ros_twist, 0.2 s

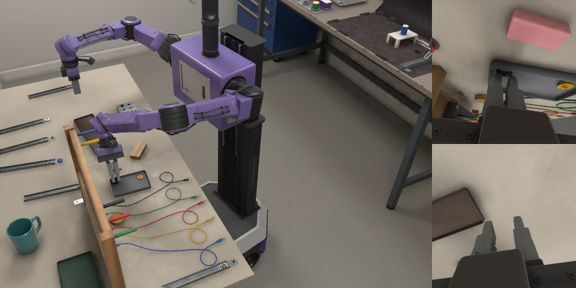R 431 -484 121, 0 0 -100, -29 -96 0, 28. L 532 39 29, 17 56 -81, -96 29 0, 9. Base. Camera 962 1199 1169, -47 -61 -64, -79 62 0

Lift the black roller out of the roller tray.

right_twist: {linear: {x: 0.000, y: 0.000, z: 0.000}, angular: {x: 0.00, y: 0.00, z: 0.00}}
right_gripper: {position: 0.028}
left_twist: {linear: {x: -0.020, y: 0.017, z: 0.002}, angular: {x: 0.00, y: 0.00, z: 0.00}}
left_gripper: {position: 0.009}
cmd_vel: {linear: {x: 0.000, y: 0.000}, angular: {z: 0.00}}
